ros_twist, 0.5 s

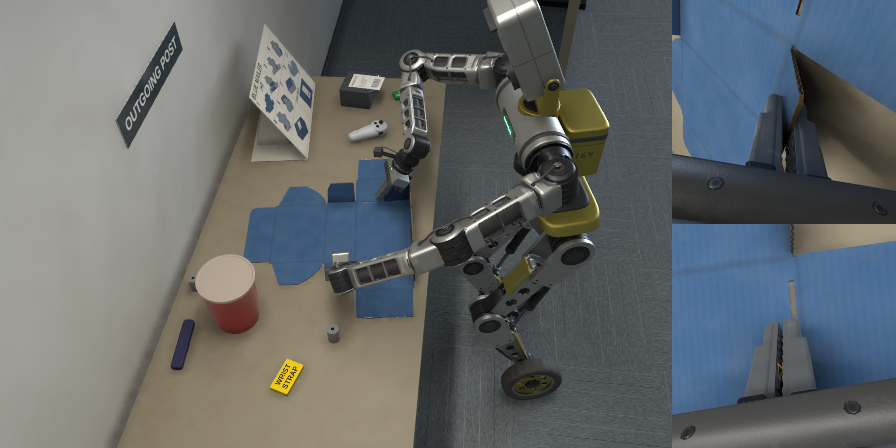R 444 -110 40, 54 0 -84, -1 -100 0, 2. L 585 151 33, 0 -74 -68, 2 68 -74, 5. Base. Camera 572 1340 1501, 1 -68 -73, -99 8 -8

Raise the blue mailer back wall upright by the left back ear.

right_twist: {linear: {x: 0.000, y: 0.000, z: 0.000}, angular: {x: 0.00, y: 0.00, z: 0.00}}
right_gripper: {position: 0.000}
left_twist: {linear: {x: -0.004, y: 0.003, z: 0.008}, angular: {x: -0.10, y: -0.19, z: 0.00}}
left_gripper: {position: 0.000}
cmd_vel: {linear: {x: 0.000, y: 0.000}, angular: {z: 0.000}}
